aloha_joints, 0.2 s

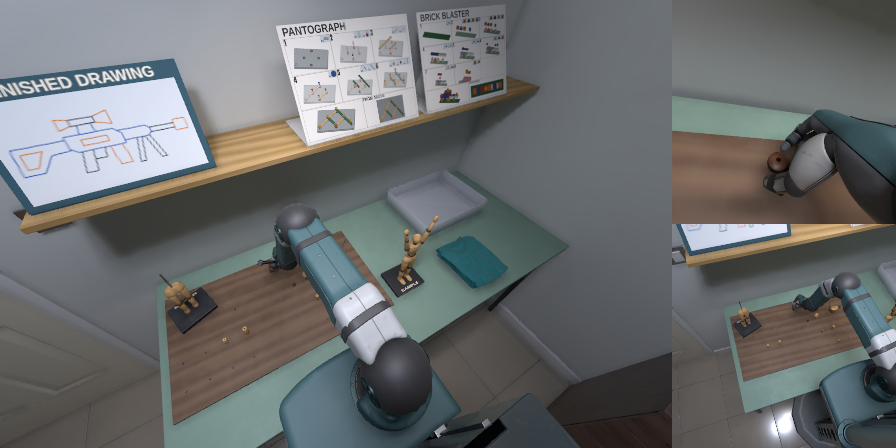R joints -6 75 85 -23 39, 691 95 24, 16 39 -91, 91 -41 -2, 25, tips 15 19 125, 15 75 125, 6 44 74. Torso joints 755. Base. Head -28 47. Camera 10 136 947, 61 -32 -73, -46 -89 0
[-0.097, 1.310, 1.488, -0.397, 0.679, 0.26, 0.015, 0.019, 0.125, 0.015, 0.075, 0.125, 0.006, 0.044, 0.074, 0.755, 0.000, 0.000, 0.000, -0.481, 0.818]

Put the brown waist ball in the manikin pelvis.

[-0.099, 1.316, 1.481, -0.395, 0.674, 0.26, 0.015, 0.019, 0.125, 0.015, 0.075, 0.125, 0.006, 0.044, 0.075, 0.755, 0.000, 0.000, 0.000, -0.481, 0.818]
